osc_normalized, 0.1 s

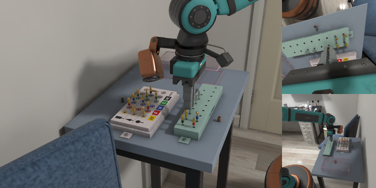R 371 470 54, 0 0 -100, -32 95 0, 6. Camera -24 1024 442, 63 -62 -47, -72 -69 -5

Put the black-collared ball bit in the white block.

[0.032, -0.002, 0.067, 0.000, 0.000, 0.000, 0.90]
